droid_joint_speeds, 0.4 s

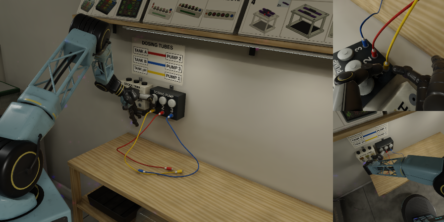R joints -34 54 19 80 -84 65 -28, 811 469 1054, 73 -37 -58, -24 65 -72, 22, tips 0 -26 159, 30 114 165, 0 19 160, -30 112 167. Torso joints 585. Base. Camera -18 -726 1632, 57 73 -37, 80 -60 5

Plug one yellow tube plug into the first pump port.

[0.00, -0.01, 0.00, 0.03, -0.01, -0.01, 0.04, 0.86, 0.000, 0.008, 0.000, 0.000, 0.008, -0.008, 0.000, 0.000, 0.000, 0.000, 0.016, -0.017, 0.000, 0.000, 0.000, 0.000]
